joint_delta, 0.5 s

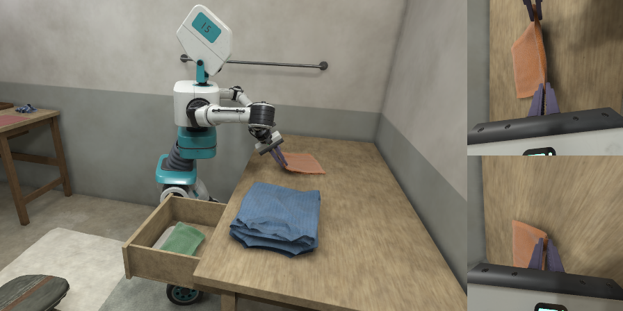R joints 107 48 -122 135 -136 67 16, 461 -169 850, 60 5 -80, -80 9 -59, 11. L joints 82 41 -96 123 -134 58 -9, 486 34 851, 52 -39 -76, -80 9 -59, 5. Torso joints 292. Base. Camera 29 -1455 1432, 13 92 -38, 99 -13 3

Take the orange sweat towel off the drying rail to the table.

R459493486542428538557495 L462515487548426517542495 B500500500
